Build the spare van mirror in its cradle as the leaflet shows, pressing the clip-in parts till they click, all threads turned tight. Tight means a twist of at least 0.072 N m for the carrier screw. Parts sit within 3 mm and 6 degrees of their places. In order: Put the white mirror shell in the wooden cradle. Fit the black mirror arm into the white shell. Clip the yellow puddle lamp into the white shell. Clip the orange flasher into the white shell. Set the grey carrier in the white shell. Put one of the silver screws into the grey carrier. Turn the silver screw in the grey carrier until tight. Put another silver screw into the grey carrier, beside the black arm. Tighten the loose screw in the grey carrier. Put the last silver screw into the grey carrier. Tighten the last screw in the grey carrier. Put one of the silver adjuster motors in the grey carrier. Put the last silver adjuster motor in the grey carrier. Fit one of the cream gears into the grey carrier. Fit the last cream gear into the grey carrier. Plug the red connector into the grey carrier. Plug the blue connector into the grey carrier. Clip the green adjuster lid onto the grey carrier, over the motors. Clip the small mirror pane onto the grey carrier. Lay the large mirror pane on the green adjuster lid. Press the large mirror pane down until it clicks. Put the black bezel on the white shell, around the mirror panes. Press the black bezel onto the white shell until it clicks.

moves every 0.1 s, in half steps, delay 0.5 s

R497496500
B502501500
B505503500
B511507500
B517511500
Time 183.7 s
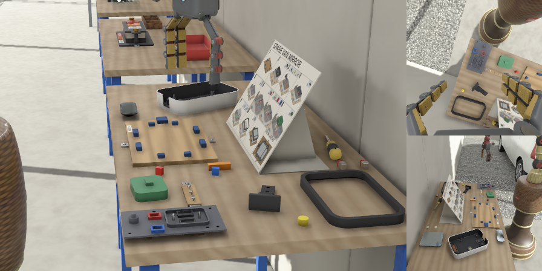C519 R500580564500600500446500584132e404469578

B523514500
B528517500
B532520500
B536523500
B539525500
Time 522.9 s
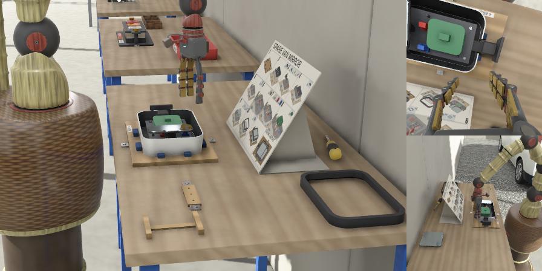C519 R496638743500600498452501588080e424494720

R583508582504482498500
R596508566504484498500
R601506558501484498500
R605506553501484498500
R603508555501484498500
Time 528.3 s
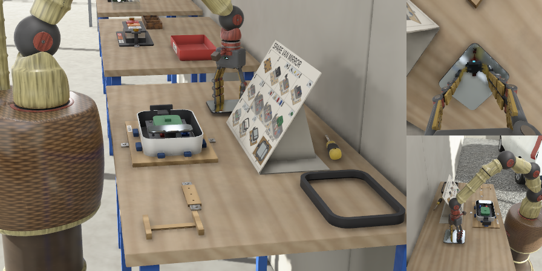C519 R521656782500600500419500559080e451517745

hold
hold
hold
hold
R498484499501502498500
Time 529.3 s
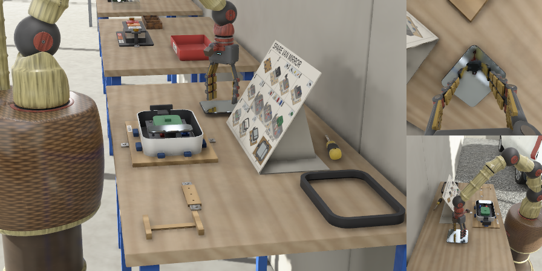C519 R518652781500600499419500559080e448513743

R492468546465550473460
R492468546463550476460
R493472544462550480461
R493482542462550483500
R493510536466544487500
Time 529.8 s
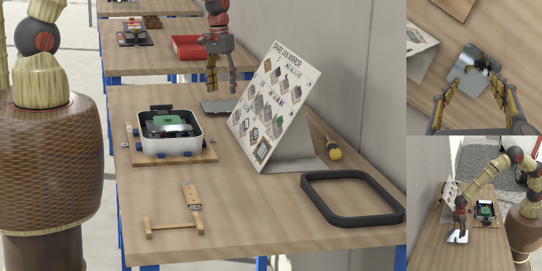C519 R517644787511598487435517574073e441511750

R492538528472534492500
R492552512483522496500
R496548502491510498500
R498536496
R498524496
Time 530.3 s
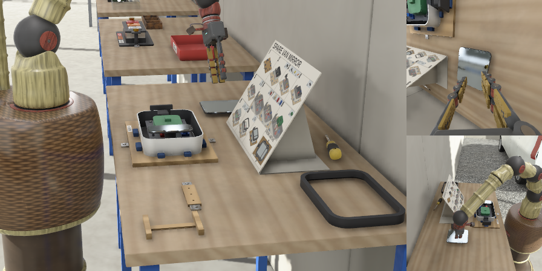C519 R516638799515585450476552582029e444526771

R498514496
R500508497
R500502497
hold
hold
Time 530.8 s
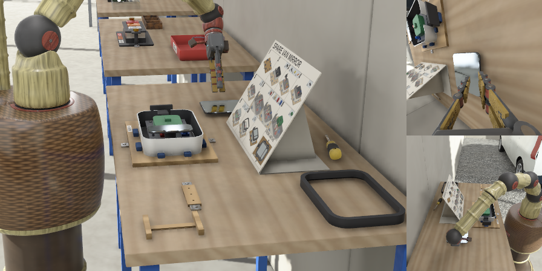C519 R515649802510578439488562578022e448539778

hold
hold
hold
hold
hold
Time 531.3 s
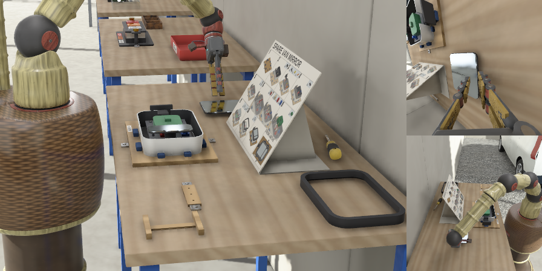C519 R515651802510579439488562578022e448539779

R502506494500498500500
R505514491500496500500
R506524490502496501500
R506524490502496501500
R504520493
R500512494
R500504497
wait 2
